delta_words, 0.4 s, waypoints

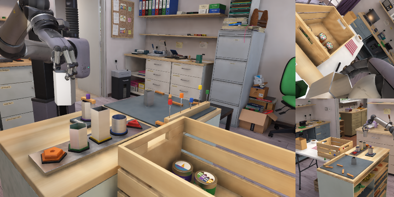R -215 102 534, 0 100 1, 78 0 -62, 42, tips 12 11 104, 21 66 105, 5 66 105, -8 36 47. Base. Camera 340, 1 28 96, 100 -5 0

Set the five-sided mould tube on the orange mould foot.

R left 29 down 98 near 43 tipnear 1 cw 1 close 14t501521496i499490499m500489497r500500500 B500500500
